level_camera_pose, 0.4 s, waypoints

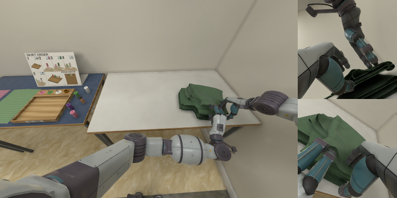R 517 571 372, -1 100 -7, 8 7 99, 70, tips 21 13 153, 30 103 155, 6 103 154. L 432 572 372, 15 42 89, -8 91 -42, 40, tips 23 -29 153, 30 -89 154, 6 -89 154. Base. Camera 662, 0 76 65, 100 0 0
R629643343499600493508507599070t500500500i500500500m500500500 L608643343515542589492591458040t500500500i500500500m500500500 B500500500

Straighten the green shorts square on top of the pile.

R629643343499600492508508599069i500500499m499500500 L608643343515542589493591458041t499501500m500499500
